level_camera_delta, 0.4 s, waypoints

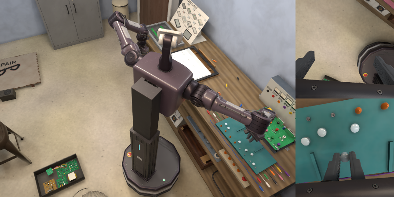R 715 1394 764, 0 100 0, -40 0 92, 17. L -22 1326 1483, 0 100 0, 80 0 -60, 110. Base. Camera 2223, 2 78 62, 100 -2 0

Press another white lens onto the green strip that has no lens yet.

R500500499500500500492 L499500499 B558537610
